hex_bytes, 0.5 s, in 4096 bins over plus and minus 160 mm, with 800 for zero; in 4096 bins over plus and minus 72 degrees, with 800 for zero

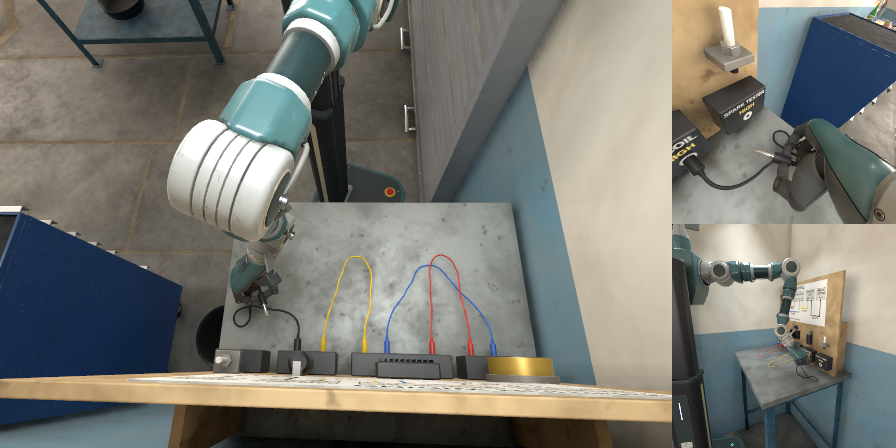R -208 809 144, 22 93 -30, -95 13 -28, 3, tips 17 34 106, 19 58 107, 6 45 62, -10 43 56, -22 42 50. Base. Camera 1705, -5 93 37, 100 5 0

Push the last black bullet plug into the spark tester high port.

8BF9C99187988299EBFFF800800800800800800800800800800800800800800800800800800
